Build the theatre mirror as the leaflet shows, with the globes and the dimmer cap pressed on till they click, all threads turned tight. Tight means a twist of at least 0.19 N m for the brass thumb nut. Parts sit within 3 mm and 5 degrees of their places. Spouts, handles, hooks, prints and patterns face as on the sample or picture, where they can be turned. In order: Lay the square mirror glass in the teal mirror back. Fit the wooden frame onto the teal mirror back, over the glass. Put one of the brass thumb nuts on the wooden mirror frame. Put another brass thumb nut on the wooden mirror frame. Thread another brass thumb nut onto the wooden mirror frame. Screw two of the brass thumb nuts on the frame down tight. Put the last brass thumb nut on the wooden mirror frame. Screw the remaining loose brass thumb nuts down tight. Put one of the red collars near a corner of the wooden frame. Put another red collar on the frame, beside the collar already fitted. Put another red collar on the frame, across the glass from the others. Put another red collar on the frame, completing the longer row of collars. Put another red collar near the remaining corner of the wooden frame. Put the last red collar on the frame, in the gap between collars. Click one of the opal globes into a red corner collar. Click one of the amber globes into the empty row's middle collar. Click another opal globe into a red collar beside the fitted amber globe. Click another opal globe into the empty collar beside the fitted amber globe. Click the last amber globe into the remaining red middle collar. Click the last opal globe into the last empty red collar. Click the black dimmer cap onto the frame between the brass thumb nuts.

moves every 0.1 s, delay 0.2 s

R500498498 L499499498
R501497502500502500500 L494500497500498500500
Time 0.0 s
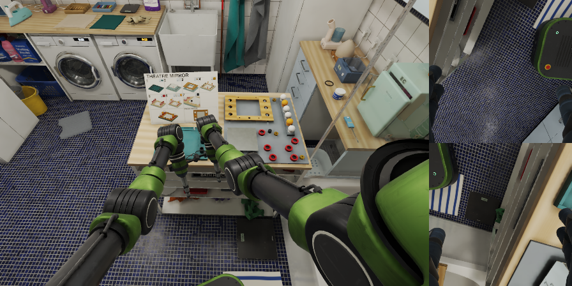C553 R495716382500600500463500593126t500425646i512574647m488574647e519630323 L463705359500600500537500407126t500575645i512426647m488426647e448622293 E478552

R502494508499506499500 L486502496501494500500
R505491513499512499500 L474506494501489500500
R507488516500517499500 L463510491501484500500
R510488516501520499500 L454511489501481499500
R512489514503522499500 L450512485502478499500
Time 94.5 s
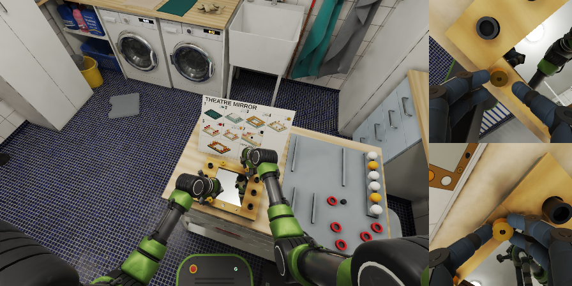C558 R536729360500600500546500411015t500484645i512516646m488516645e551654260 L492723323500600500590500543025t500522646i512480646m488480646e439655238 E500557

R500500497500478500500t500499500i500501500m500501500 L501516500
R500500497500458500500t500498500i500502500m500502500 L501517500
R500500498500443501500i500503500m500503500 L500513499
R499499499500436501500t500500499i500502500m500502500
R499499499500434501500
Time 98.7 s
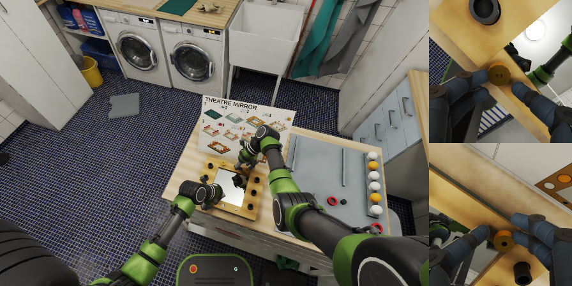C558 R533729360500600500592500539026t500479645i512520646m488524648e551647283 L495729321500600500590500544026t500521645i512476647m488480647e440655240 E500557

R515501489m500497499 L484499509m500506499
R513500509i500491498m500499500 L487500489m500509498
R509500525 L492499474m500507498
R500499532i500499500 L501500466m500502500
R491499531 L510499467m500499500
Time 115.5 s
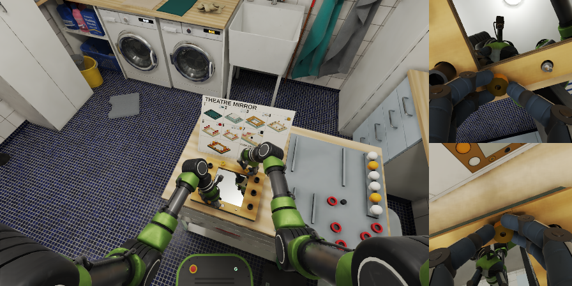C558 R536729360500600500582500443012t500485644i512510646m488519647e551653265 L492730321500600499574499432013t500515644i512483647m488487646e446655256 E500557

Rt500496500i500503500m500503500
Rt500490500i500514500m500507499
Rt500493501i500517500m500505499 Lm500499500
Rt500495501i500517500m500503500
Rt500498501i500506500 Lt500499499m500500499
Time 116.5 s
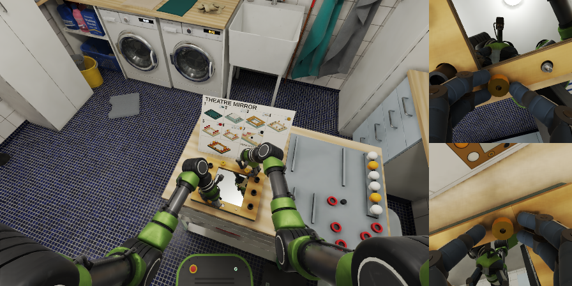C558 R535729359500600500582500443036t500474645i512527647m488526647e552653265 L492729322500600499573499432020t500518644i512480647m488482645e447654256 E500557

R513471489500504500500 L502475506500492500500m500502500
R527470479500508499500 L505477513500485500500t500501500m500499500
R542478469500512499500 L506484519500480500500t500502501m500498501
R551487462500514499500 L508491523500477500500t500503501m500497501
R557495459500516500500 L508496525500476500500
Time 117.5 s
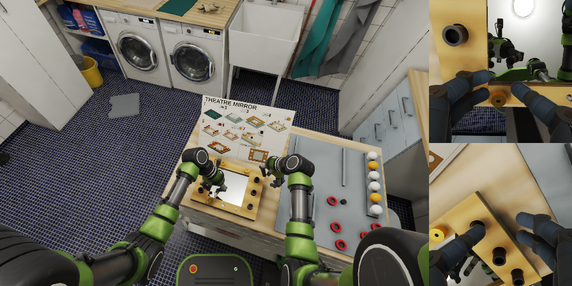C558 R563719340500600500564500423035t500474645i512526647m488526647e551655242 L496721335500600499595500468023t500521645i512480647m488480646e448654262 E500557

R559500456500517499500 L508500525501474500500
R559500456499517499500 L508499525500474500500
R559499456499517499500 L508499525500475500500
R559499457499517499500 L508499525501475500500
R559499457499517499500 L508499525501475500500
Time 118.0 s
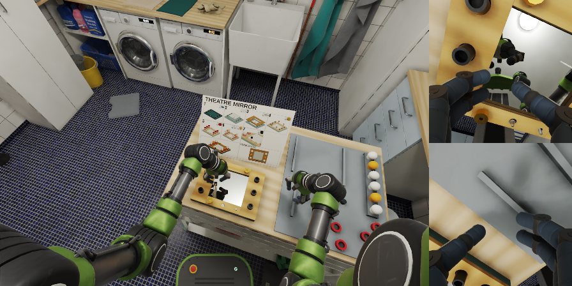C558 R586719323500600499544500410035t500474645i512526647m488526647e546655236 L500721345500600499600500503024t500521645i512480647m488480646e451652267 E500557

R559500457499516499500 L508499525501475500500
R560500457499516499500 L508499525501475500500
R560500457499517499500 L508499525501475500500
R560499457499517499500 L508499525501475500500
R560500456499517499500 L508499525501475500500
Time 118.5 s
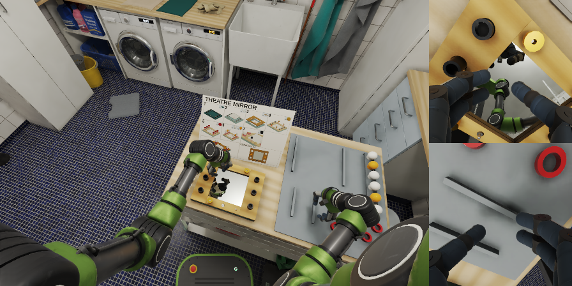C558 R610719307500600499523499403035t500474645i512526647m488526647e545655239 L503721356500600499593500536024t500521645i512480647m488480646e453651272 E500557

R560499456499517499500 L508500525500475499500
R560499456499517499500 L507501524500476499500
R560499457499517499500 L506503521501479500500
R560499457499517499500 L505505515501484500500
R559499456499517500500 L503505509501490500500
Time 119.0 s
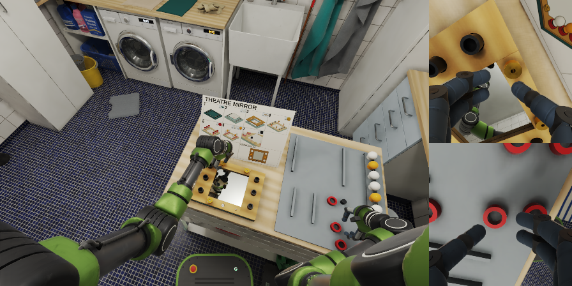C558 R633719290499600499499499400035t500474645i512526647m488526647e554655245 L506721366500600499576500566024t500521645i512480647m488480646e457647278 E500557

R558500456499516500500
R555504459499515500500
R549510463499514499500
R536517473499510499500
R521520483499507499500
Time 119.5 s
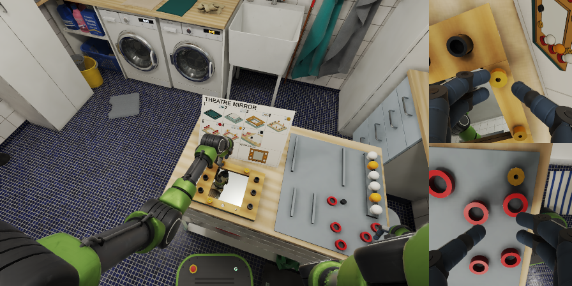C558 R656720273499600498477498403035t500474645i512526647m488526647e569654246 L507723369500600500567500574024t500521645i512480647m488480646e459646280 E500557

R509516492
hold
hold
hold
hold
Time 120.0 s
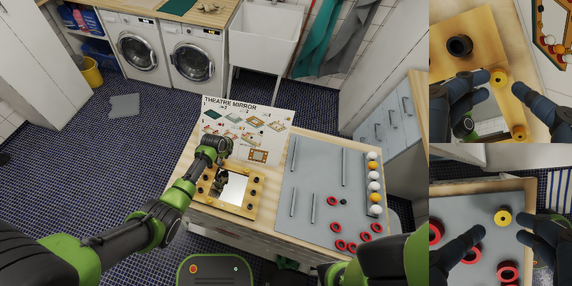C558 R664726268499600497470497405035t500474645i512526647m488526647e574653246 L507723369500600500567500574024t500521645i512480647m488480646e458646280 E500557

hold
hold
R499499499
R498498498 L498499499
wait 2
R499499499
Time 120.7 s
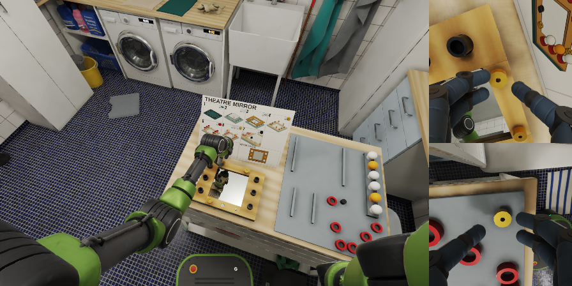C558 R664726268499600497470497405035t500474645i512526647m488526647e574653246 L507723369500600500567500574024t500521645i512480647m488480646e458646280 E500557

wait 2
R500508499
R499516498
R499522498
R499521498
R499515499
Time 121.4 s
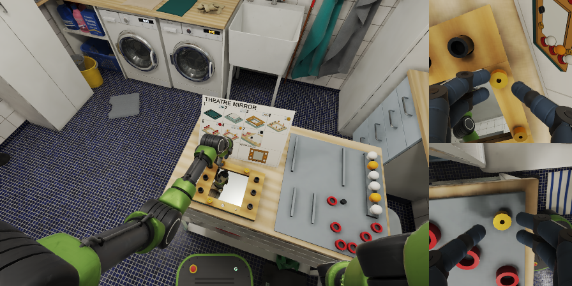C558 R664730268499600497470497405035t500474645i512526647m488526647e575652246 L507723369500600500567500574024t500521645i512480647m488480646e458646280 E500557

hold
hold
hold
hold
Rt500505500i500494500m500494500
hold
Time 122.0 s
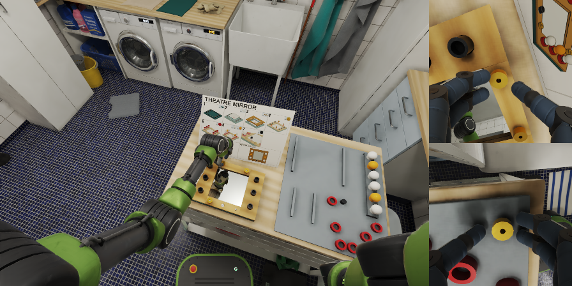C558 R664734268499600497470497405035t500474645i512526647m488526647e576652246 L507723369500600500567500574024t500521645i512480647m488480646e458646280 E500557

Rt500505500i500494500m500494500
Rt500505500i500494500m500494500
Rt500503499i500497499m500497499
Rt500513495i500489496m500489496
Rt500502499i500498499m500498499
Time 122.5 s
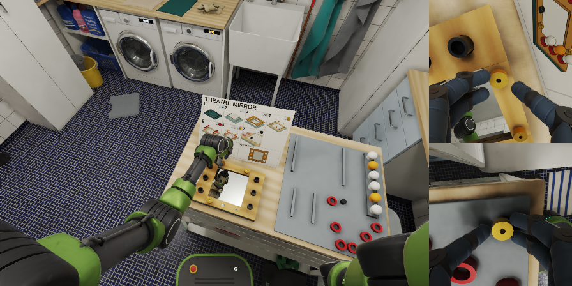C558 R664734268499600497470497405020t500481645i512518647m488518647e576652246 L507723369500600500567500574024t500521645i512480647m488480646e458646280 E500557

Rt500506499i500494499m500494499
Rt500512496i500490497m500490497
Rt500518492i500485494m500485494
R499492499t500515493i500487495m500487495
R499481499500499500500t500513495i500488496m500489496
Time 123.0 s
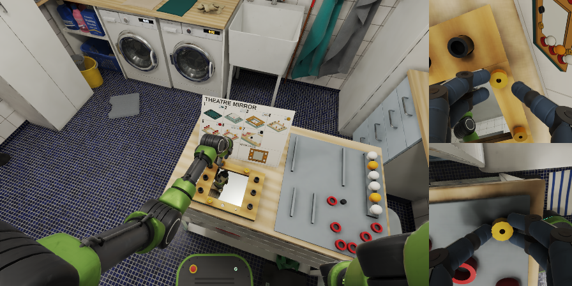C558 R664734268499600497470497405016t500484644i512516646m488516646e576652246 L507723369500600500567500574024t500521645i512480647m488480646e458646280 E500557

R492470501500496501500t500511496i500489496
R482462505500491504500t500510497m500490497
R469465509499486506500m500491497
R460475512498481508500i500490496
R452487514497478509500t500509497i500491497m500492497
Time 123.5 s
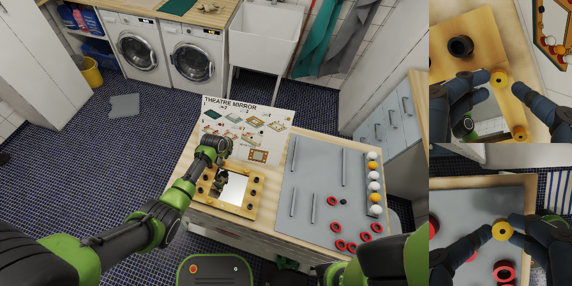C558 R660724269497600497477496403016t500483644i512516646m488515646e572653246 L507723369500600500567500574024t500521645i512480647m488480646e458646280 E500557

R449495516496477510500i500492497m500493497
R447498517495476510500t500508497m500493498
R446499517495476509500i500492498m500494498
R443499518495476509500
R440499519495476508500i500493498
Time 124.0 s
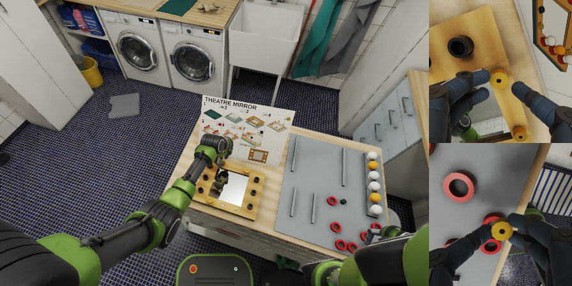C558 R640721275487598488509489401016t500483645i512516646m488515646e565655247 L507723369500600500567500574024t500521645i512480647m488480646e458646280 E500557

R437499520494476507500t500507498
R433499520494476506500
R431499521494477506500t500506498m500494498
R428500521495478505500
R428500522496480503500i500494498m500495499
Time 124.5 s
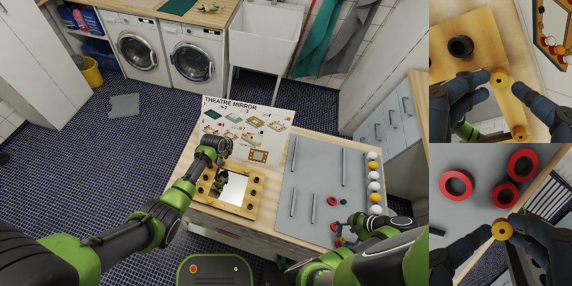C558 R615721283484596475542484411016t500483645i512516647m488515646e553655245 L507723369500600500567500574024t500521645i512480647m488480646e459646280 E500557

R427500521498482502500
R427499522500484501500t500506498
R426499521501486501500m500495498
R426499521503488500500t500505498
R427499521505490499500t500504499i500495498m500496498
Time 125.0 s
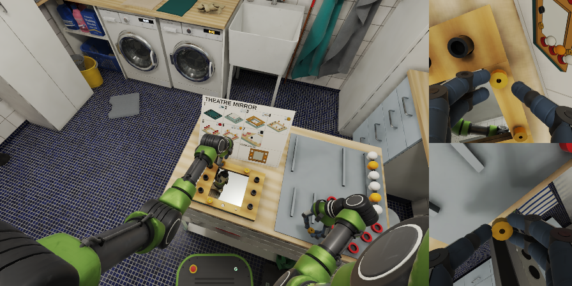C558 R587721292489594468563481425017t500483645i512516647m488516647e544655236 L507723369500600500567500574024t500521645i512480647m488480646e459646280 E500557

R427499521507493499500
R427499522508495499500t500506498
R427499521509497498500t500507498i500494498m500496499
R427499521511499498500
R427499521513500497500t500508498m500495499
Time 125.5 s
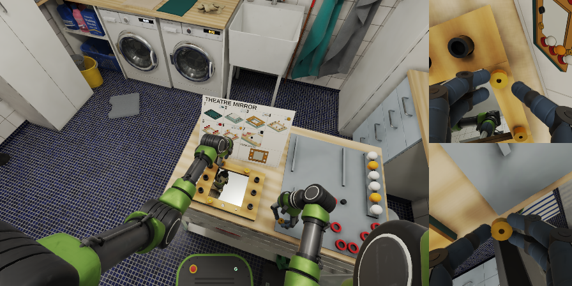C558 R559721301495596474571484431017t500482645i512516646m488515646e544653223 L507723369500600500567500574024t500521645i512480647m488480646e459646280 E500557

R426499521514502497500t500507498
R427500521514503497500m500495498
R430503520514503497500t500505498i500495498
R441507517512503498500m500496499
R457513513509503499500t500504499i500496499m500497499
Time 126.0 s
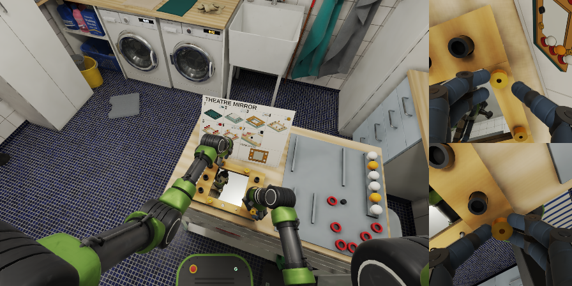C558 R531721310501599490569492428017t500482645i512516646m488515646e556652218 L507723369500600500567500574024t500521645i512480647m488480646e459646280 E500557

R473514508506502500500
R486511504t500506498i500495498m500496498
R494505501t500506498m500496499
Rt500505498
Ri500495499
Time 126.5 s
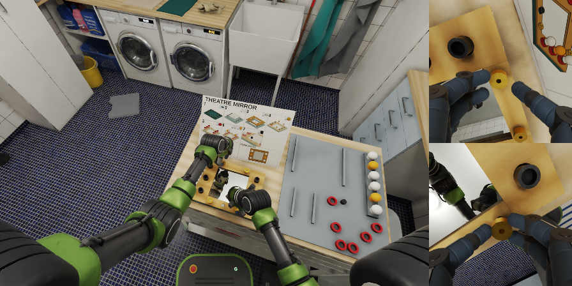C558 R520726313503600498568496426017t500482645i512516646m488516646e560653222 L507723369500600500567500574024t500521645i512480647m488480646e459646280 E500557

hold
Rt500506498m500495498
Ri500494498
Rm500496498
R500500500t500505498i500495498
